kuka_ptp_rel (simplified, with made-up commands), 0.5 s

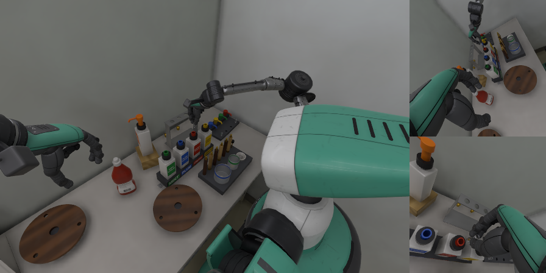R joints 130 43 -105 108 77 -82 79, 543 -133 267, -1 0 -100, 97 -24 -1, 2, tips 15 37 124, 24 52 125, 6 57 126, -10 42 60, -22 40 54. L joints 146 66 -97 80 133 -103 -40, 430 329 463, 0 0 -100, -35 94 0, 53, tips 16 -13 125, 24 -81 126, 7 -81 126, -10 -40 66, -21 -39 60. Torso joints 209. Base. Camera 97 348 800, 45 -57 -69, -74 -67 7

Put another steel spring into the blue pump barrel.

R: PTP_REL {A1 -3.43, A2 -9.37, A3 2.14, A4 -3.45, A5 -0.08, A6 5.55, A7 -3.83}
R: GRIP(0.0)
L: PTP_REL {A1 0.02, A2 -0.04, A3 0.01, A4 0.12, A5 0.00, A6 0.06, A7 0.12}
L: GRIP(53.7)
